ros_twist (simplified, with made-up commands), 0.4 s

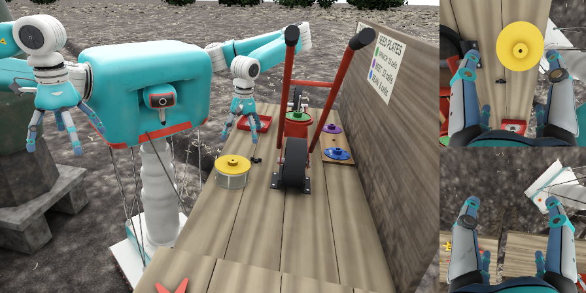R 318 -347 1017, 1 0 -100, 0 100 0, 126, tips 0 -73 123, 72 0 123, 0 72 123, -72 0 123. L 338 167 892, -1 0 -100, -13 -99 0, 126, tips 0 73 123, 73 0 123, 0 -73 123, -73 0 123. Base. Camera 965 -440 1302, -68 56 -47, 63 78 1

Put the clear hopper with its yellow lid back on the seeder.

right_twist: {linear: {x: 0.000, y: 0.000, z: 0.000}, angular: {x: 0.00, y: 0.00, z: 0.00}}
right_gripper: {position: 0.126}
right_thumb: {thumb_x: 0.000, thumb_y: 0.000, thumb_z: 0.000}
right_index: {index_x: 0.000, index_y: 0.000, index_z: 0.000}
right_middle: {middle_x: 0.000, middle_y: 0.000, middle_z: 0.000}
right_ring: {ring_x: 0.000, ring_y: 0.000, ring_z: 0.000}
left_twist: {linear: {x: 0.025, y: -0.099, z: -0.125}, angular: {x: 0.00, y: 0.00, z: 0.00}}
left_gripper: {position: 0.126}
left_thumb: {thumb_x: 0.000, thumb_y: 0.000, thumb_z: 0.000}
left_index: {index_x: 0.000, index_y: 0.000, index_z: 0.000}
left_middle: {middle_x: 0.000, middle_y: 0.000, middle_z: 0.000}
left_ring: {ring_x: 0.000, ring_y: 0.000, ring_z: 0.000}
cmd_vel: {linear: {x: 0.000, y: 0.000}, angular: {z: 0.000}}
